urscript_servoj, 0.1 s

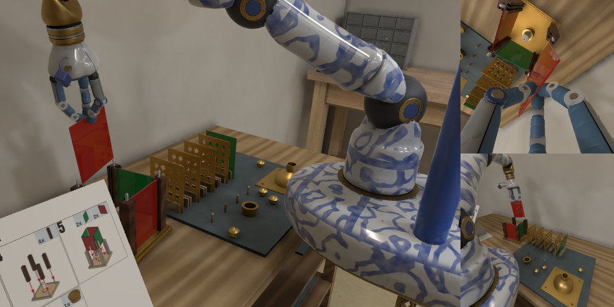R joints -43 54 -21 43 7 90 19, 567 305 280, 1 -19 -98, 99 17 -2, 0, tips 0 -9 146, 5 4 146, -6 4 145. Torso joints 577. Base. Camera -58 820 542, 46 -80 -39, -85 -52 6
servoj([-0.7488, 0.9387, -0.3707, 0.7511, 0.1210, 1.5707, 0.3328])
rq_move(255)
set_thumb([0.000, -0.009, 0.146])
set_index([0.005, 0.004, 0.146])
set_middle([-0.006, 0.004, 0.145])
set_torso([0.577])
set_base([0.000, 0.000, 0.0000])

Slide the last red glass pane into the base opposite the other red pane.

servoj([-0.7507, 0.9396, -0.3698, 0.7660, 0.1207, 1.5553, 0.3338])
rq_move(212)
set_thumb([0.000, 0.014, 0.132])
set_index([-0.020, -0.012, 0.124])
set_middle([0.019, -0.011, 0.124])
set_base([0.000, 0.000, 0.0001])
